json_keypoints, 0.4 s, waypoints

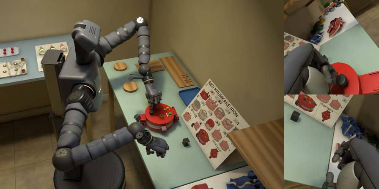R 451 -398 182, 0 1 -100, 98 18 0, 12, tips 18 28 107, 17 66 108, 7 43 74, -10 40 66, -21 39 59. L 425 -26 133, 9 -33 -94, -48 81 -33, 0, tips 22 -44 80, 18 -48 125, 6 -43 74, -10 -40 67, -22 -38 60. Base. Camera 373 -1249 1295, 0 75 -66, 100 4 4
{"right": {"points": [450.7, -398.7, 302.3, 434.8, -400.7, 182.3, 466.5, -395.0, 182.3], "thumb": [17.6, 27.6, 106.6], "index": [17.5, 66.3, 108.0], "middle": [6.6, 43.4, 74.0], "ring": [-10.3, 40.2, 65.8], "little": [-21.5, 38.6, 59.3]}, "left": {"points": [415.0, 13.6, 245.6, 420.4, -17.8, 129.5, 430.0, -34.0, 136.1], "thumb": [21.5, -43.7, 80.4], "index": [17.6, -47.7, 124.5], "middle": [5.8, -43.5, 74.5], "ring": [-10.1, -40.3, 66.6], "little": [-22.2, -38.4, 59.8]}, "base": [0.0, 0.0, 0.000]}

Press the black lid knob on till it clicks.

{"right": {"points": [450.6, -398.6, 302.1, 434.5, -400.6, 182.1, 466.4, -394.8, 182.1], "thumb": [17.6, 26.9, 106.7], "index": [18.1, 67.1, 108.0], "middle": [6.6, 43.2, 73.3], "ring": [-9.9, 39.9, 65.5], "little": [-21.1, 38.5, 58.6]}, "left": {"points": [416.0, 12.7, 240.3, 421.3, -18.7, 124.2, 431.0, -35.0, 130.8], "thumb": [22.3, -44.6, 81.0], "index": [16.8, -47.9, 124.4], "middle": [5.7, -43.9, 75.2], "ring": [-10.1, -40.3, 66.5], "little": [-22.2, -38.4, 59.7]}}
